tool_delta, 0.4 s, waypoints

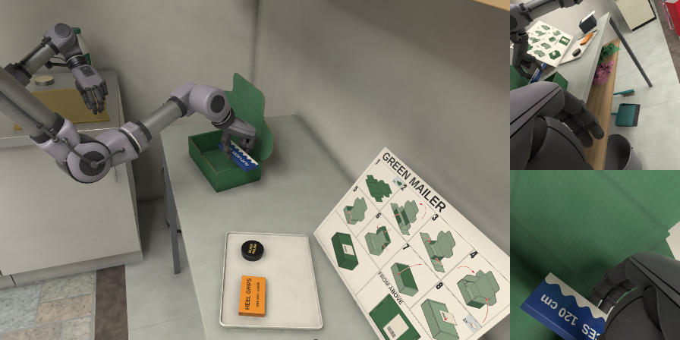R -13 597 908, 0 100 0, 80 0 59, 39, tips 15 19 124, 23 73 125, 5 73 125, -12 43 55, -28 40 51. L -510 593 1122, 9 99 -6, -73 10 67, 36, tips 15 -21 124, 23 -72 125, 5 -72 125, -11 -40 66, -27 -38 60. Base. Camera 722, 4 59 81, 100 -7 0

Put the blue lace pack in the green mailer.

R602524505499500478485t502518496i499491498m500491498r500500500l500500500 L500500500500500500499t500501500i500500500m500499500r500500500l500500500 B500500500
